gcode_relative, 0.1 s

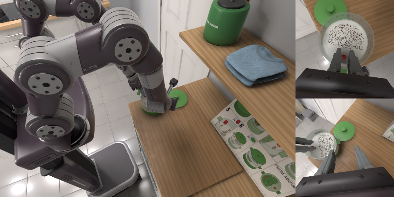R 467 -155 220, 49 40 -77, 63 -78 0, 52. L 425 11 139, 32 -28 -91, -66 -75 0, 21. Base. Camera 198 -515 838, 25 55 -80, 88 -47 -5

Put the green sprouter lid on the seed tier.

T1 G91 G1 X17.2 Y12.7 Z-3.5 A-0.7 B0.6 C2.3 S52.3
T2 G91 G1 X0.7 Y3.3 Z13.8 A-0.5 B-0.5 C0.0 S21.0
